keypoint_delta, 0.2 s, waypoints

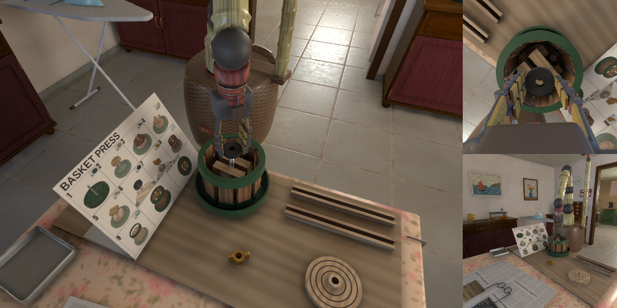R 2 530 549, 0 100 1, -93 1 -38, 55. Base. Camera 1519, 0 71 70, 100 0 0

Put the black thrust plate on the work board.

R529493419498500478504500521 B500499500
